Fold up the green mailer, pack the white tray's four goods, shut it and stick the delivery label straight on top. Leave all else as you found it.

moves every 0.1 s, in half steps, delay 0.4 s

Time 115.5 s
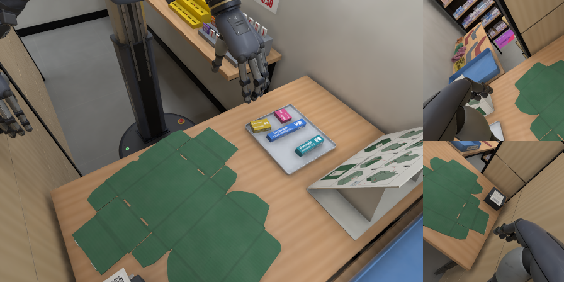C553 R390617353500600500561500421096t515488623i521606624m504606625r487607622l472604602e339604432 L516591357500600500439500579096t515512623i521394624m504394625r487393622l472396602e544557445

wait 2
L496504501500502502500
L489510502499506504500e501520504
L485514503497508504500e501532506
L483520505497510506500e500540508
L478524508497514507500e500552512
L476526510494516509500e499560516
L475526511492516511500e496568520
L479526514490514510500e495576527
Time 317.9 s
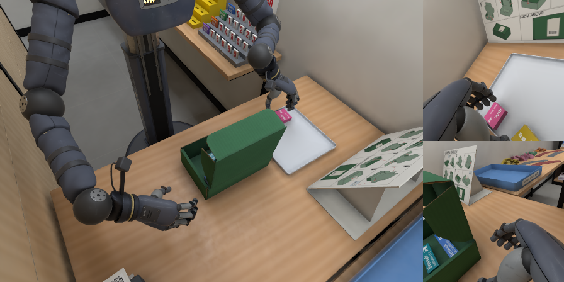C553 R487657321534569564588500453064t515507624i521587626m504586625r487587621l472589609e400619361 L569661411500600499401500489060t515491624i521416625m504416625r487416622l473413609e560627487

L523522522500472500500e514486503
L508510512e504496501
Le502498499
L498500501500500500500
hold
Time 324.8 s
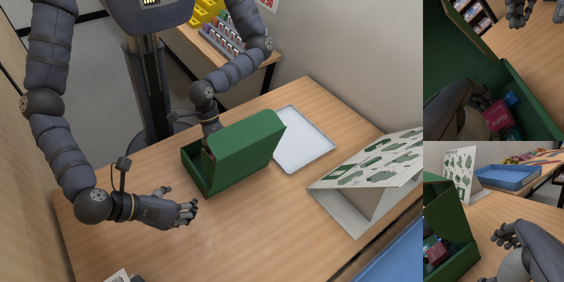C553 R488657321534569564588500453064t515507624i521587626m504586625r487587621l472589609e400619361 L510673359500600500447500585040t516482624i521426625m504427625r487428622l473430609e546625445

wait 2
Lt500491499i499505499
Lt500497500i500502500m500501500r500501500
Lt500501500i500499500m500499500r500499500l500499500
Lt500502500i500498500m500497500r500497500l500497500
Lt500503500i500496500m500496500r500496500l500496500
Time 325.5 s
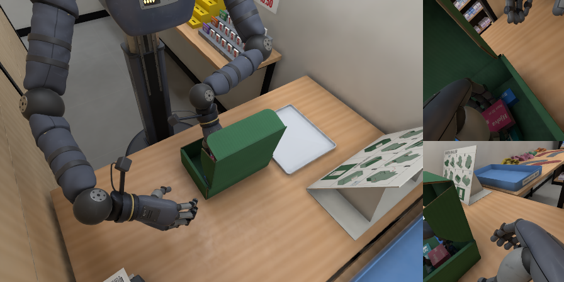C553 R487657321534569564588500453064t515507624i521587626m504586625r487587621l472589609e400619361 L510675359500600500447500585040t516482624i521426625m504427625r487428622l473430609e546625445

Lt500504500i500496500m500496500r500496500l500495500
Lt500502500i500496500m500496500r500495500l500495500
Lr500495500l500492500
L500494500r500497500
L500472500t499500500l500496500
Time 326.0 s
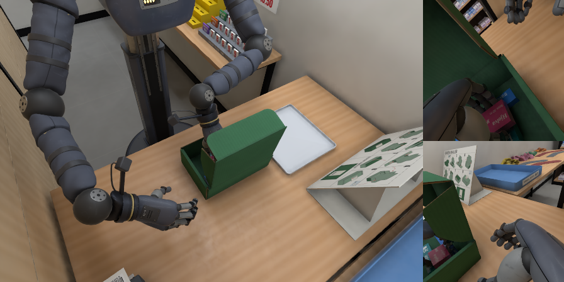C553 R487657321534569564588500453064t515507624i521587626m504586625r487587621l472589609e400619361 L510675359500600500447500585047t516485624i521423625m504423625r487424622l473427609e546625445

L499450503t499503500i500496500m500496500r500496500l500495500
L496436512503498501500t500512500i500488500m500488500r500488500l500488498
L495434527503496503500t500516500i500484500m500484500r500485500l500486496e516486496
L511454554506492504500r501488500e528492518
L531476576508488506500
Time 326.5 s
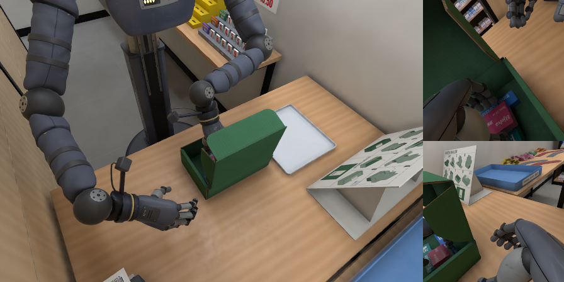C553 R487657321534569564588500453064t515507624i521587626m504586625r487587621l472589609e400619361 L510669359500600500447500585053t515487624i521419625m504419625r487418622l473416609e547624445

L549490582511488507500l500499500
L559494583511488507500l500501501
L567492576508482506500l499500500e547492570
L575492567505476502500e543486567
L577490562503470501500l500499500e536486566
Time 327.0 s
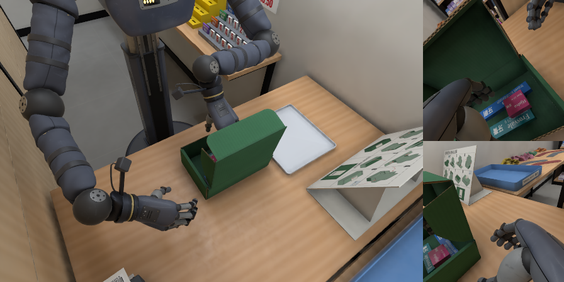C553 R487657321534569564588500453064t515507624i521587626m504586625r487587621l472589609e400619361 L515658375496600505440493580085t515503624i521403625m504403625r488403622l473402606e555623453

L575492556501468502500e529488562
L562496544500466500500e518492545
L549500531502464499500
L539502520502464499500
L534506511500464500500
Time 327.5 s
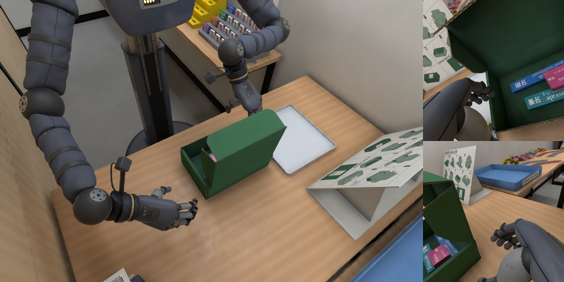C553 R487657321534569564588500453064t515507624i521587626m504586625r487587621l472589609e400619361 L535656393490599507423488563085t515504624i521403625m504403625r488402622l472403606e565620472

L530510506500464500500
L526512508502466499500
L523512511502466499500
L522512513500464500500
L519516517500464500500
